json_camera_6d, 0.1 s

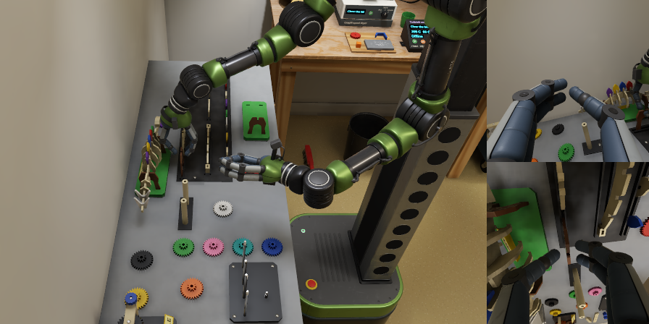R -192 -37 1406, 5 81 59, 100 -6 1, 22, tips 0 -20 145, 12 19 147, -12 19 146. L -44 3 1132, -99 -13 -11, -4 -44 90, 3, tips 0 11 146, 12 -10 147, -12 -10 147. Base. Camera 1945, 5 -69 -72
{"right": {"position": [-0.192, -0.037, 1.406], "rotation": [-0.044, -0.586, 0.809, 0.998, -0.063, 0.009], "gripper": 0.022, "thumb": [0.000, -0.020, 0.145], "index": [0.012, 0.019, 0.147], "middle": [-0.012, 0.019, 0.146]}, "left": {"position": [-0.044, 0.003, 1.132], "rotation": [0.165, -0.887, -0.432, -0.039, -0.444, 0.895], "gripper": 0.003, "thumb": [0.000, 0.011, 0.146], "index": [0.012, -0.010, 0.147], "middle": [-0.012, -0.010, 0.147]}, "base": [0.000, 0.000, 0.000]}

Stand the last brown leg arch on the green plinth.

{"right": {"position": [-0.192, -0.028, 1.416], "rotation": [-0.045, -0.585, 0.809, 0.998, -0.062, 0.010], "gripper": 0.014, "thumb": [0.000, -0.016, 0.145], "index": [0.012, 0.014, 0.147], "middle": [-0.012, 0.016, 0.146]}, "left": {"position": [-0.044, 0.003, 1.133], "rotation": [0.164, -0.887, -0.432, -0.038, -0.443, 0.896], "gripper": 0.003, "thumb": [0.000, 0.010, 0.146], "index": [0.012, -0.009, 0.147], "middle": [-0.012, -0.009, 0.147]}, "base": [0.000, 0.000, 0.000]}
